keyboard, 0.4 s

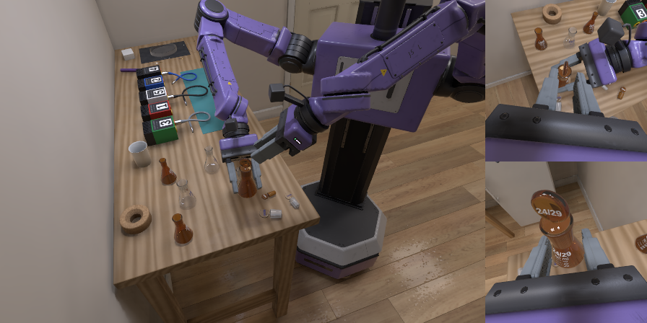R -19 523 458, 16 55 -82, -98 0 -20, 47. L 15 408 456, -69 71 14, 20 0 98, 26. Camera 647, -4 69 72, 100 6 0

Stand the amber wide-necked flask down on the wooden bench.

R> x10 L> a22 f26 w4 q2
